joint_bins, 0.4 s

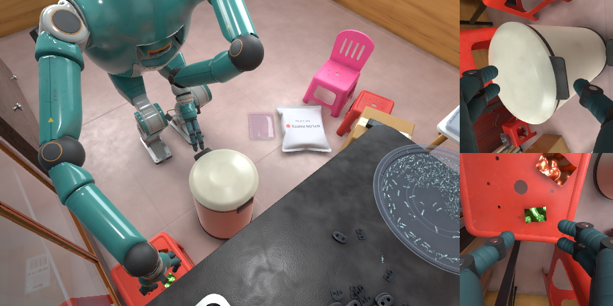R joints 96 55 -56 45 77 -75 -91, 685 -366 379, -1 1 -100, -20 98 2, 50, tips 0 -34 146, 12 32 146, -12 32 146. L joints 129 11 -128 126 -157 93 -34, 385 -41 418, 66 -23 -71, -67 24 -70, 88, tips 0 53 146, 12 -52 147, -12 -52 147. Torso joints 129. Camera 913 -301 1242, -43 33 -84, 62 79 0

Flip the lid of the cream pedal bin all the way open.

118 135 161 153 107 113 137 101 128 128 128 128 128 128 128 128 128 132 128 132 134 130 138 127 178 128 128 128 128 128 128 128 128 128 99
